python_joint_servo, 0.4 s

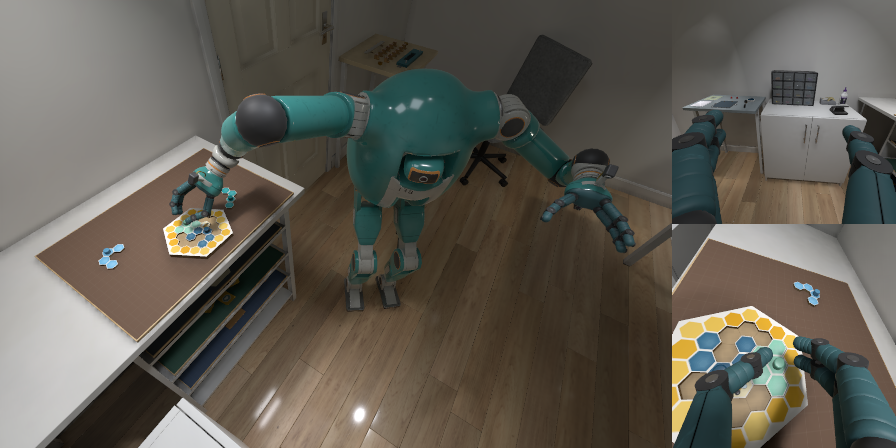R joints 131 63 121 130 -39 -75 -67, 197 -692 924, 46 -64 -62, -58 -74 34, 22, tips 0 -21 146, 12 18 147, -12 18 147. L joints 21 56 22 143 -119 46 -76, 470 217 1111, 82 -57 -7, -57 -82 -3, 126, tips 0 75 145, 12 -74 147, -12 -74 147. Torso joints 427. Base. Camera 828 -376 1596, -64 11 -76, 11 99 5
right.servo_j([2.288, 1.106, 2.114, 2.263, -0.673, -1.315, -1.171])
right.gripper.move(0.022)
right.move_thumb(0.000, -0.021, 0.146)
right.move_index(0.012, 0.018, 0.147)
right.move_middle(-0.012, 0.018, 0.147)
left.servo_j([0.369, 0.980, 0.377, 2.501, -2.069, 0.797, -1.321])
left.gripper.move(0.126)
left.move_thumb(0.000, 0.075, 0.145)
left.move_index(0.012, -0.074, 0.147)
left.move_middle(-0.012, -0.074, 0.147)
torso.move(0.427)
base.move(0.000, 0.000, 0.000)

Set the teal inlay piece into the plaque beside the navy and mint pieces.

right.servo_j([2.294, 1.102, 2.096, 2.269, -0.687, -1.324, -1.164])
right.gripper.move(0.019)
right.move_thumb(0.000, -0.018, 0.145)
right.move_index(0.012, 0.017, 0.146)
right.move_middle(-0.012, 0.017, 0.146)
